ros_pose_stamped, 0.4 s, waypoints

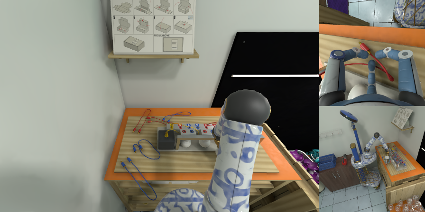R 359 -233 890, -19 -37 -91, 43 80 -42, 19, tips 0 -18 132, 15 9 133, -15 8 133. Base. Head 0 40. Camera 25 151 1607, 76 0 -64, 0 -100 0
pose: {position: {x: 0.3595, y: -0.2334, z: 0.8898}, orientation: {x: -0.236, y: -0.948, z: 0.210, w: 0.049}}
gripper: {position: 0.0188}
thumb: {thumb_x: 0.0000, thumb_y: -0.0176, thumb_z: 0.1325}
index: {index_x: 0.0152, index_y: 0.0088, index_z: 0.1327}
middle: {middle_x: -0.0148, middle_y: 0.0084, middle_z: 0.1328}
base: {forward: 0.0000, left: 0.0000, turn_left: 0.000}
head: {pan: 0.002, tilt: 0.700}

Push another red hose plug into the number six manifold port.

pose: {position: {x: 0.3597, y: -0.2334, z: 0.8799}, orientation: {x: -0.236, y: -0.948, z: 0.209, w: 0.049}}
gripper: {position: 0.0189}
thumb: {thumb_x: 0.0000, thumb_y: -0.0181, thumb_z: 0.1325}
index: {index_x: 0.0149, index_y: 0.0092, index_z: 0.1330}
middle: {middle_x: -0.0151, middle_y: 0.0085, middle_z: 0.1329}
base: {forward: 0.0000, left: 0.0001, turn_left: 0.000}
